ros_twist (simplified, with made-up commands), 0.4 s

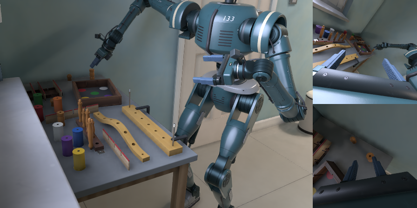R 298 -632 96, 30 -53 -79, -88 -48 -1, 42. L 386 130 274, 25 -95 -16, -86 -30 42, 110. Base. Camera 1257 698 586, -68 -61 -41, -68 73 5

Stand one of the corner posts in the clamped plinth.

right_twist: {linear: {x: 0.005, y: -0.016, z: -0.027}, angular: {x: 0.00, y: 0.00, z: 0.00}}
right_gripper: {position: 0.042}
left_twist: {linear: {x: 0.000, y: 0.000, z: 0.000}, angular: {x: 0.00, y: 0.00, z: 0.00}}
left_gripper: {position: 0.110}
cmd_vel: {linear: {x: 0.000, y: 0.000}, angular: {z: 0.000}}
